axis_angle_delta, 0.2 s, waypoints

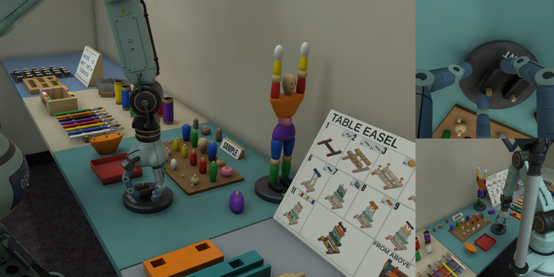R 373 -41 47, -1 0 -100, -39 92 0, 43, tips 0 -26 145, 28 13 146, -28 13 146. Base. Camera 318 -963 593, 20 90 -40, 98 -20 2

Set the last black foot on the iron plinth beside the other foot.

position: 0.0 0.0 -0.4; gripper: 2.8; thumb: 0.0 0.0 0.0; index: -0.7 -0.1 -0.2; middle: 0.7 -0.1 -0.2
base: 0.0 0.0 0.0
